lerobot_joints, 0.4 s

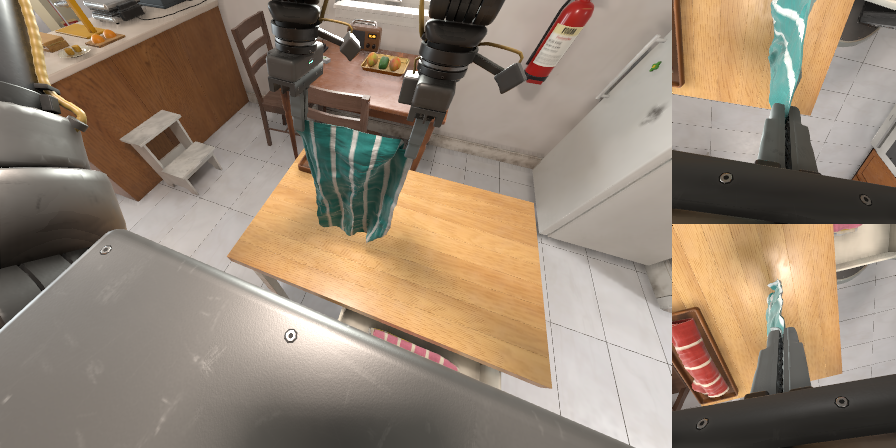R joints 130 -5 -110 85 -70 48 89, 470 20 1255, -10 1 -99, -99 -2 10, 2. L joints 138 26 -124 108 -73 42 -107, 468 243 1254, -10 4 -99, -99 -1 10, 2. Torso joints 839. Base. Camera 115 26 1521, 50 20 -84, 37 -93 0
{"right_j1.pos": 130.1, "right_j2.pos": -4.8, "right_j3.pos": -110.1, "right_j4.pos": 84.7, "right_j5.pos": -69.7, "right_j6.pos": 47.9, "right_j7.pos": 89.0, "right_grip.pos": 2, "left_j1.pos": 138.2, "left_j2.pos": 26.3, "left_j3.pos": -124.4, "left_j4.pos": 107.6, "left_j5.pos": -72.7, "left_j6.pos": 42.3, "left_j7.pos": -107.0, "left_grip.pos": 2, "t1.pos": 839.0, "forward.pos": 0.0, "left.pos": 0.0, "turn_left.pos": 0.0}

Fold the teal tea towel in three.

{"right_j1.pos": 130.0, "right_j2.pos": -4.9, "right_j3.pos": -110.1, "right_j4.pos": 84.6, "right_j5.pos": -70.1, "right_j6.pos": 47.9, "right_j7.pos": 89.9, "right_grip.pos": 0, "left_j1.pos": 138.5, "left_j2.pos": 25.0, "left_j3.pos": -125.1, "left_j4.pos": 107.5, "left_j5.pos": -73.2, "left_j6.pos": 42.4, "left_j7.pos": -107.5, "left_grip.pos": 0, "t1.pos": 839.5, "forward.pos": 0.1, "left.pos": 0.0, "turn_left.pos": 0.0}
